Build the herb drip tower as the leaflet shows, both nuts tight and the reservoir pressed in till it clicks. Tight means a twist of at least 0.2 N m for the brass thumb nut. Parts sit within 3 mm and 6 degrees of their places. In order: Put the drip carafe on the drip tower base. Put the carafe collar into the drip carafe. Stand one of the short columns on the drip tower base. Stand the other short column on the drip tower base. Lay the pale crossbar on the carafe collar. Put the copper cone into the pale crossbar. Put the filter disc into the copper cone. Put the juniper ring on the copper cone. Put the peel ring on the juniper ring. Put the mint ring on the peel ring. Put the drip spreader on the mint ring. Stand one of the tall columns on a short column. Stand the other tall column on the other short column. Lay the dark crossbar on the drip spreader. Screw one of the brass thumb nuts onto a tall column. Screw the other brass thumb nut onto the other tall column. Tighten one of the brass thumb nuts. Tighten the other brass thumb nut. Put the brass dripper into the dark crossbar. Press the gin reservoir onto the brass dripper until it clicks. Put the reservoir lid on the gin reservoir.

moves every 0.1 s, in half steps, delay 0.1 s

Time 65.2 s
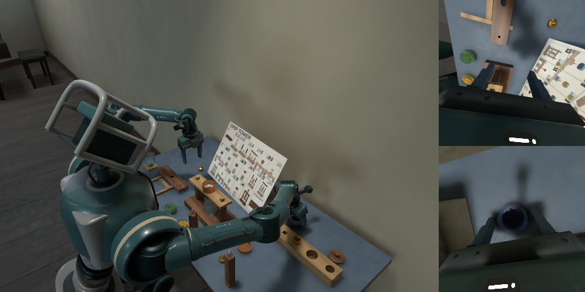C531 R574733473527594521560500420075e529661396 L464693529500600500580500560070e389635533

R500500500500500500460
R501500499500500500460
R500500500500500500460
R500500500500500500460
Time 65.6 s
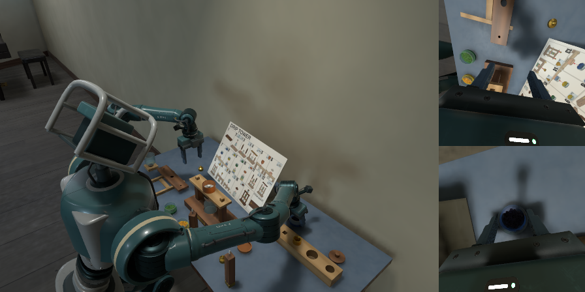C531 R574733473527594521560500420056e529661396 L464693529500600500580500560070e389635533

R500500500500500500490
R500500500500500500490
R500500500500500500490
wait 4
R500476500
R500450500
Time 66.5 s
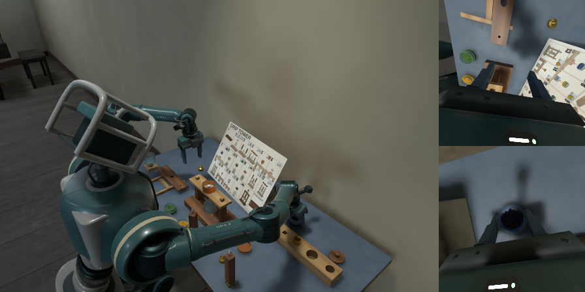C531 R574732473527594521560500420055e529660395 L464693529500600500580500560070e389635533

R500418500
R497400500
R491390502
R481390503e500436492
